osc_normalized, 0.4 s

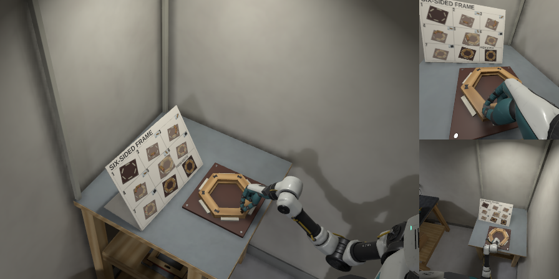R 549 -271 64, 25 40 -88, 84 -54 0, 0, tips 15 39 124, 17 57 126, 6 46 63, -10 42 56, -22 42 51. Base. Camera 318 718 1390, 27 -66 -70, -89 -44 7

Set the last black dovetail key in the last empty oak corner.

[-0.002, -0.002, -0.023, -0.023, -0.035, -0.081, 1.00, 0.000, 0.000, 0.000, 0.000, 0.000, 0.000, 0.000, 0.000, 0.000, 0.000, 0.000, 0.000, 0.000, 0.000, 0.000, 0.000, 0.000, 0.000]
